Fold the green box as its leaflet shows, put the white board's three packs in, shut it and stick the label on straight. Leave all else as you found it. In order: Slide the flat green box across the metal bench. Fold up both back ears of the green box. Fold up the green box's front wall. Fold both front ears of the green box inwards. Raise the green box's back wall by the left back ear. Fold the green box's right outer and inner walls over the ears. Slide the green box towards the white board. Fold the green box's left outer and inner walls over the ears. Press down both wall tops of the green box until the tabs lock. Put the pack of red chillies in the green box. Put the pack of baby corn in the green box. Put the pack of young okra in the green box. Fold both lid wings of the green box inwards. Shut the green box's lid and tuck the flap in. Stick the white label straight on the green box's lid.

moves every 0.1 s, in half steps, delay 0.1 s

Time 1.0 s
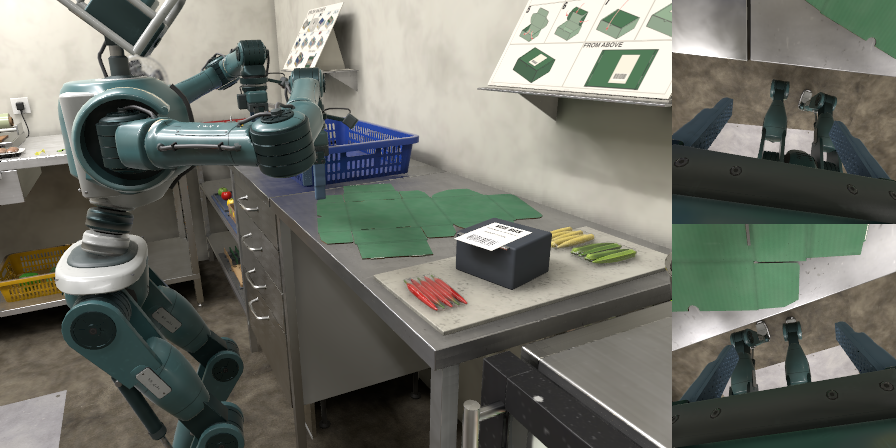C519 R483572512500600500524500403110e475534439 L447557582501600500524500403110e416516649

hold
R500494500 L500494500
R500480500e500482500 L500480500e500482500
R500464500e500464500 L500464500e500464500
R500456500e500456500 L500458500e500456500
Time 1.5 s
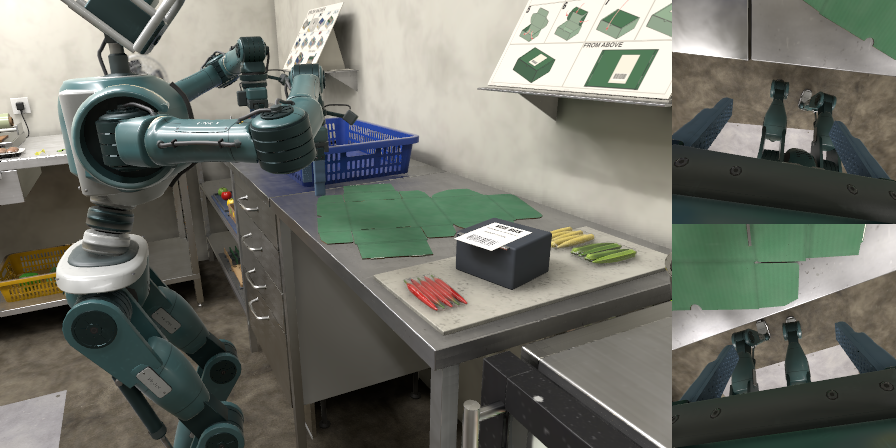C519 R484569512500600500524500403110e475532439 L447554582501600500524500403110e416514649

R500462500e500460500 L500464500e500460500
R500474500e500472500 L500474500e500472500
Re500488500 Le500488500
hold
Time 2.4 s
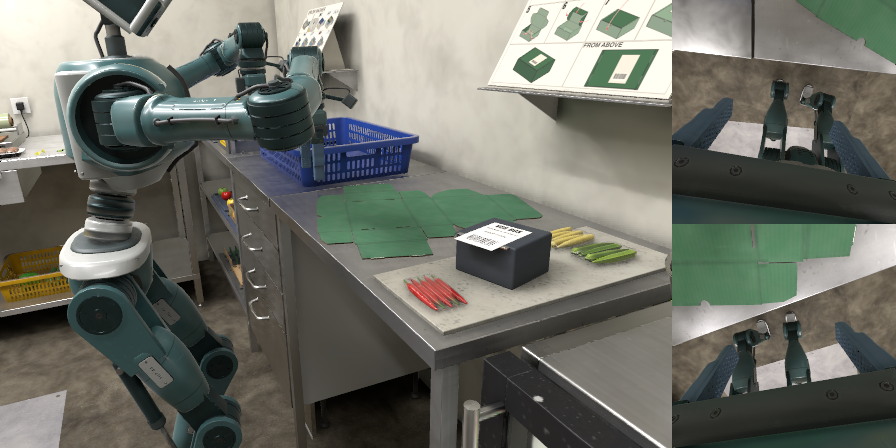C519 R483562512500600500524499403110e475524439 L447547582501600500524500403110e415506649

B500486507
B500479510
B500474512
B500469514
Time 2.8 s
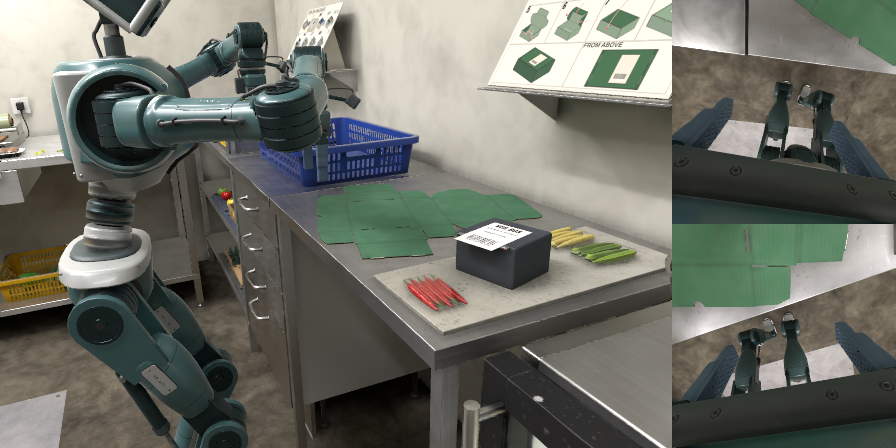C519 R485562508500600499526499403110e478524436 L447547577501600500527499404110e415506645

B500467515
B500465516
B501465516
B501466516
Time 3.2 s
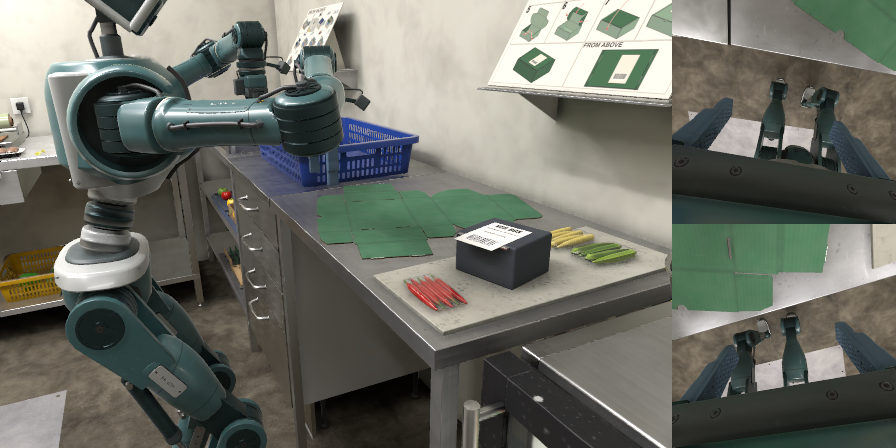C519 R490562498500600500530499405110e486524427 L448547566501600500531500405110e413506633

B500469514
B500473512
B500478510
B500484508
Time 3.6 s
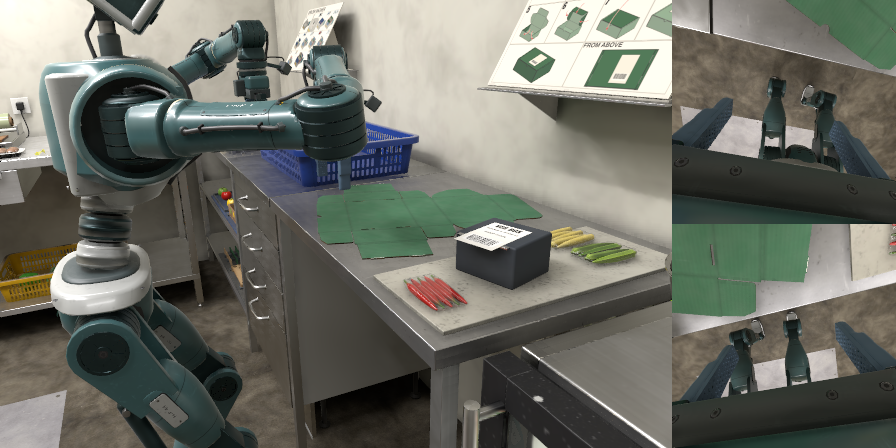C519 R494562490500600500534500406110e493524418 L450547556501600500535500406110e412506621

B500490505
hold
hold
hold
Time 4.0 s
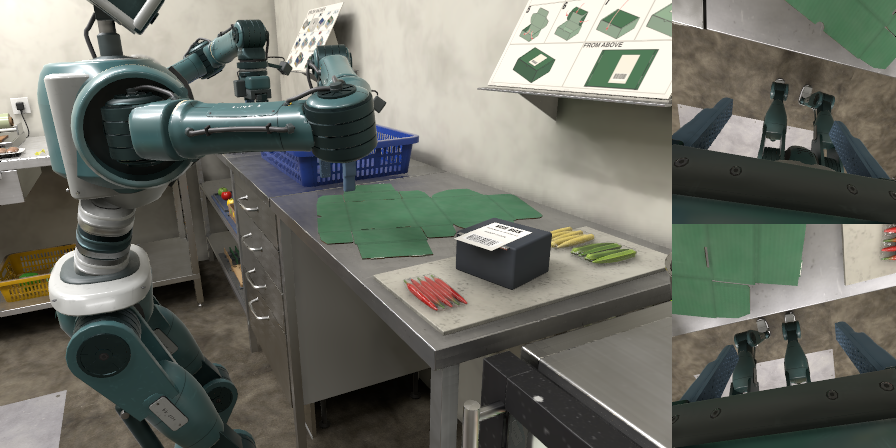C519 R496562488500600500535500406110e496524416 L451547554501600500536500407110e412506617

hold
hold
hold
L504500500499500498500
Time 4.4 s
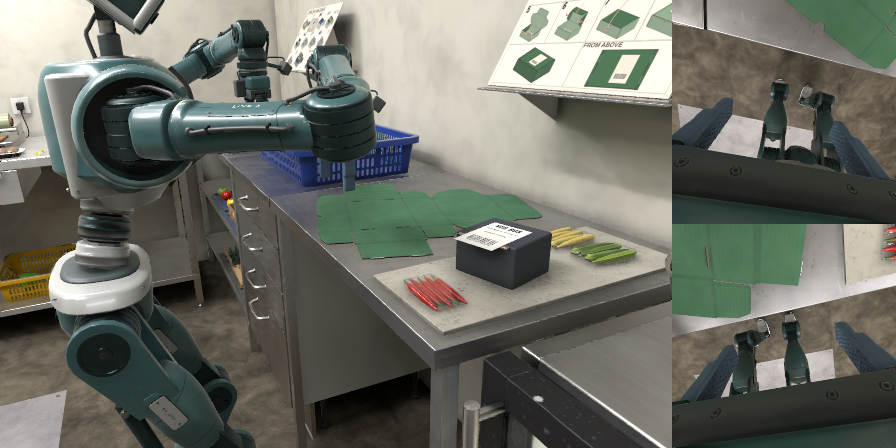C519 R496562489500600500535500406110e496524416 L451547554501600500536500407110e411506617

L510500498498502494500
L518502497498504490500
L529502498496506484500
L540500498495510481500e493504505
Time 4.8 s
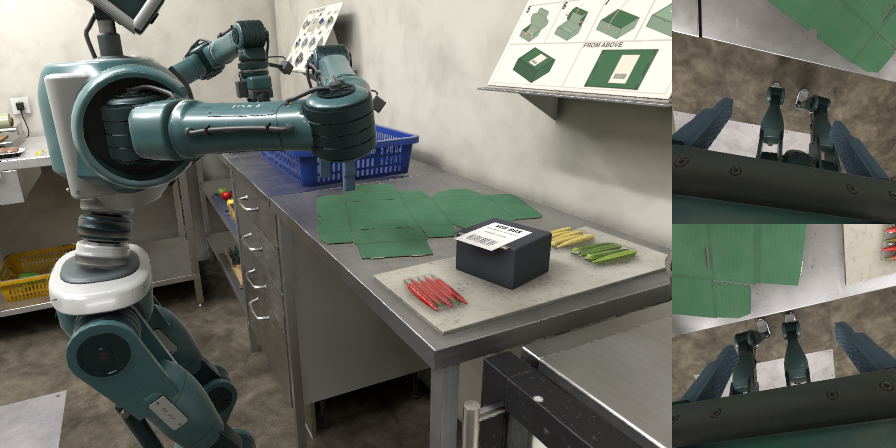C519 R496562489500600500535500406110e496524416 L454547554506600499534497406110e411506617

L548498497495512474500e491500504
L557494498496514467500e489500504
L565488497497516463500e489506506
L570482499499520458500e489510506
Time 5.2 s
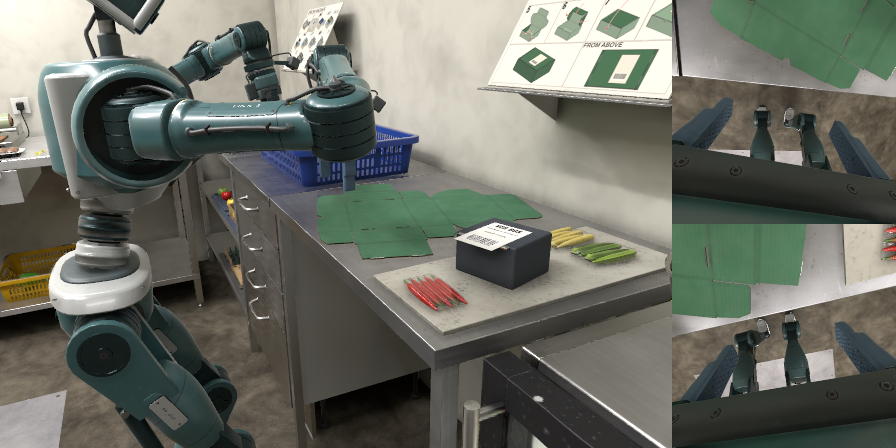C519 R496562489500600500535500406110e496524416 L465546553526596494523488404110e410507618

L577474501501524452500e488510507
L582464501506528448500e486510509
L582454503508530443500e485508506
L580444502515532439500e482510509
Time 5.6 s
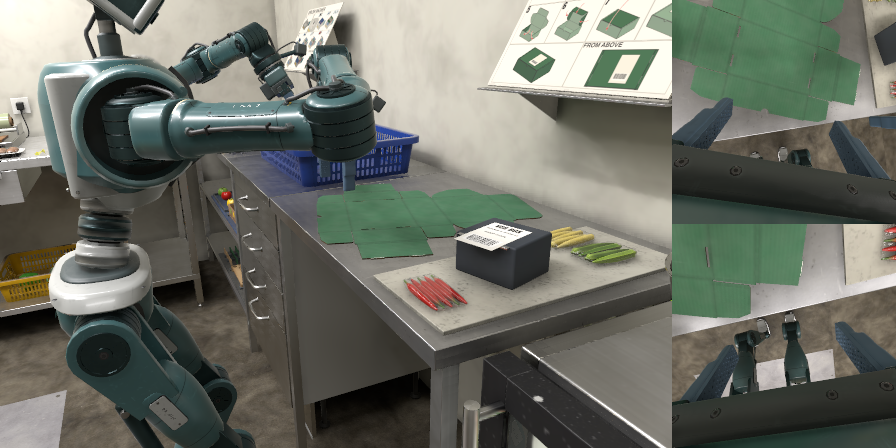C519 R496562489501600500535500406110e496524416 L481540553556582489500486401110e408509619

L574432504522534434500e480510510
L566422500528538432500e480514510
L555412498535538429500e476512511
L542408493543538426500e479512508
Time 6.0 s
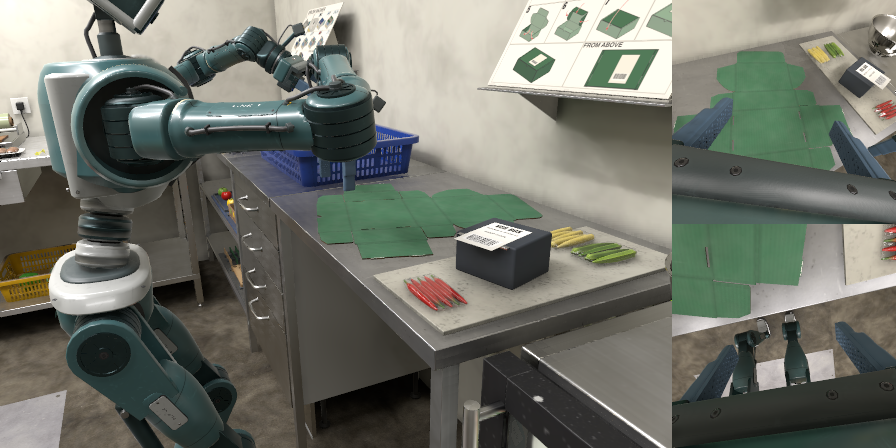C519 R496562489500600500535500406110e496524416 L496525554585550481472511405110e404511621

L525406488553538424500e478512509
L508410482558538422500e479514506
L490416474565536422500e476514509
L475428467571536422500e477514507
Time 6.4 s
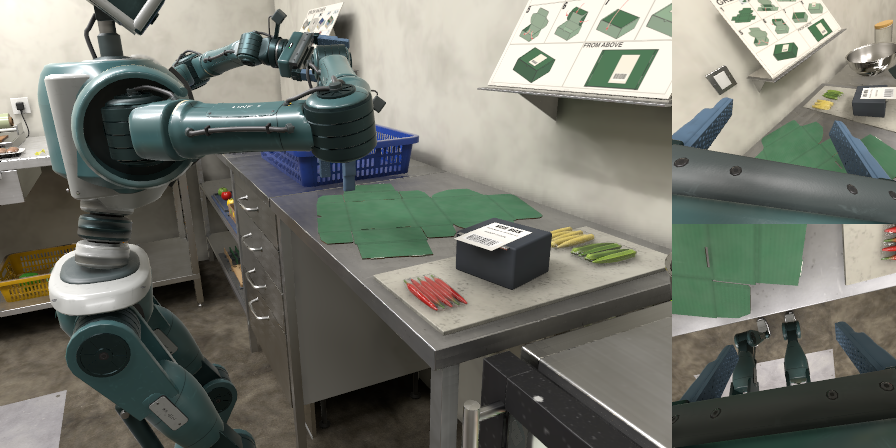C519 R496562489500600500535500406110e496524416 L500505551594509467469563429110e399513622

L461444459577534422500e475512507
L451462456582532422500
L445476457584530423500
L446486460586528422500
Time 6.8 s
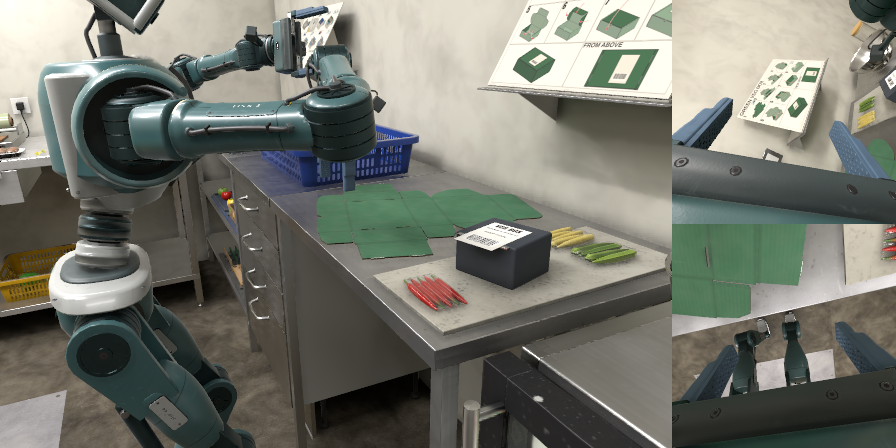C519 R496562489500600500535500406110e496524416 L492495542581485443506598483110e394516624

L445498457590528421500
L434518444597534418500
L421546434602542419500
L417570439603546422500
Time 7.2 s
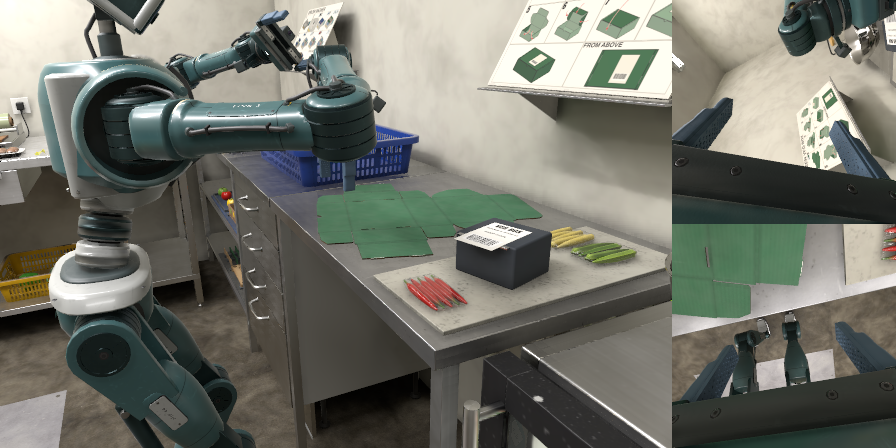C519 R496562489500600500535500406110e496524416 L478496531557493418562569537110e391515624

L425586460602548425500
L437596485599550428500
L450598510597550433500
L463596533595548440500
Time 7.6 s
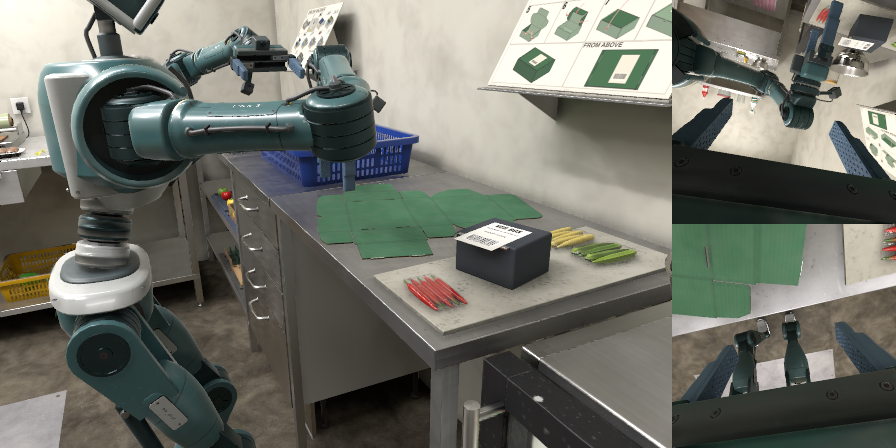C519 R496562489500600500535500406110e496524416 L464515525533535413594494533110e393513624

L477586552590546449500
L488574564585544455500
L497562576581540461500
L501546581576536469500
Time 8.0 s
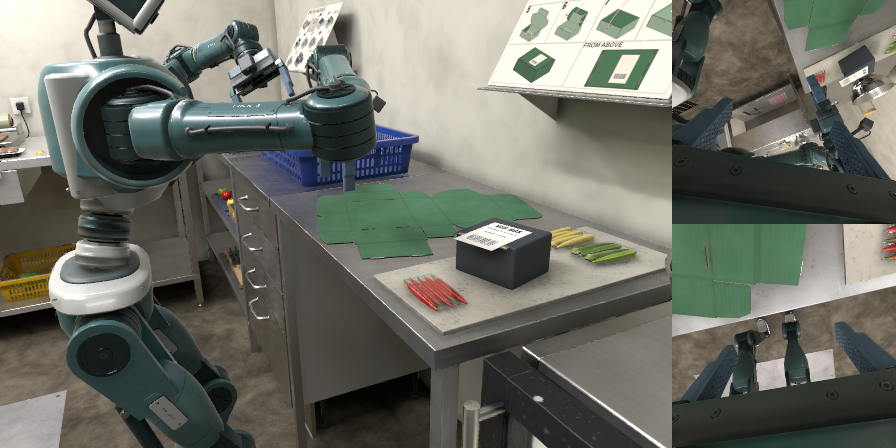C519 R496562489500600500535500406110e496524416 L460533536529574440586452483110e394510623

L504532584574532474500
L507520581568528481500
L508510576561524485500e509494496
L508502572553520488500
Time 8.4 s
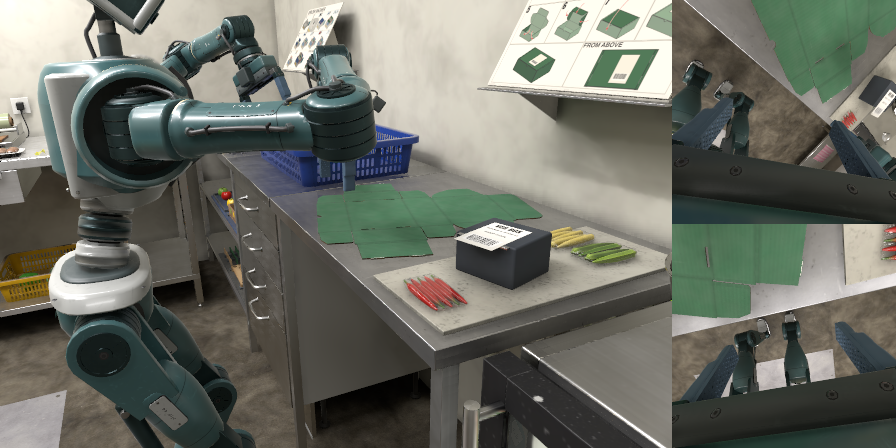C519 R496562489500600500535500406110e496524416 L461539554534591477569459440110e394507622

L505496564548516492500
L504492556543512494500
L502492544535510495500
L503492535526508496500
